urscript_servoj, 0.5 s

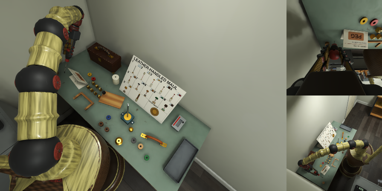R joints -18 66 8 40 24 92 39, 678 328 155, -52 26 -81, -44 -90 -1, 31. Torso joints 238. Base. Camera 54 -276 886, 50 0 -87, 20 -97 12
servoj([-0.3127, 1.1511, 0.1451, 0.7008, 0.4179, 1.6058, 0.6745])
rq_move(196)
set_torso([0.238])
set_base([0.000, 0.000, 0.0000])

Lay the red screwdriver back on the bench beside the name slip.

servoj([-0.3119, 1.1735, 0.1469, 0.6837, 0.3864, 1.5630, 0.6714])
rq_move(199)
